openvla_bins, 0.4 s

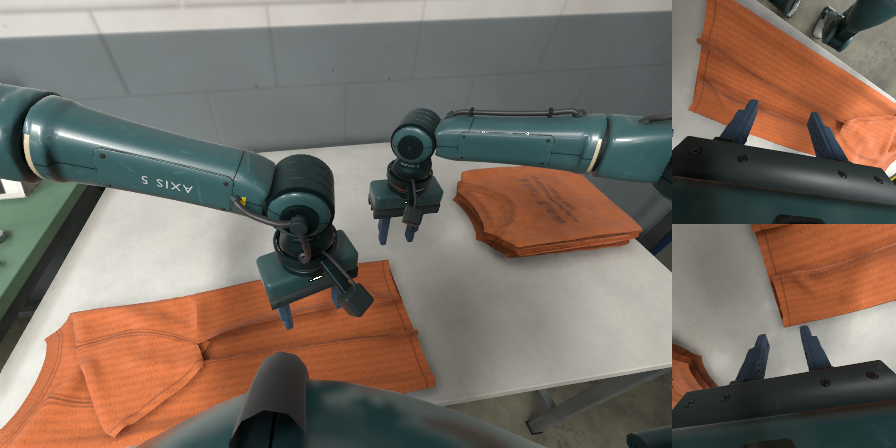R 113 22 591, 0 70 72, -99 10 -11, 41. L -33 120 444, 0 70 71, -91 30 -30, 65. Base. Head -9 46. Camera 1374, 0 -70 -72

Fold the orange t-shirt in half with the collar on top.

125 135 134 128 128 128 109 172 146 141 128 142 142 141 128 128 128 128 128
